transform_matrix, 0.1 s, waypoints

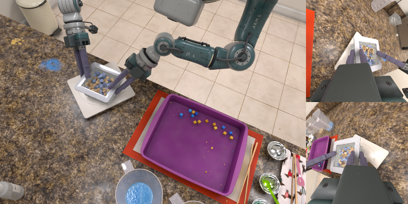R 393 -222 995, 57 48 -67, 3 -82 -57, 16. L 394 -101 997, 55 -49 -68, 2 -80 59, 16. Camera 703 163 1633, -45 -17 -88, -45 89 5
right matrix: 0.824 0.026 0.566 0.393 -0.303 -0.824 0.479 -0.222 0.479 -0.566 -0.671 0.995; gripper: 0.016
left matrix: 0.834 0.021 0.551 0.394 0.341 -0.804 -0.487 -0.101 0.433 0.594 -0.678 0.997; gripper: 0.016

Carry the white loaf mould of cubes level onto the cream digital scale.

right matrix: 0.828 0.029 0.560 0.394 -0.295 -0.827 0.478 -0.221 0.477 -0.561 -0.676 0.990; gripper: 0.013
left matrix: 0.837 0.030 0.547 0.394 0.343 -0.806 -0.482 -0.102 0.427 0.591 -0.685 0.992; gripper: 0.012
